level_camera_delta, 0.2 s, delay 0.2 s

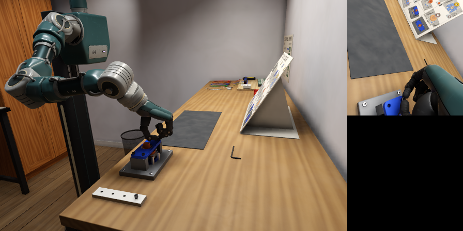R -58 264 607, 0 100 0, 90 0 43, 0, tips 17 36 106, 20 54 108, 6 44 69, -10 41 62, -21 41 55. Base. Camera 318, -2 30 96, 100 6 0

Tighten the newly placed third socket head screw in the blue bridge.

R500501500500500500503t502497499i498505500m500500499r500500500l500500500 B500500500
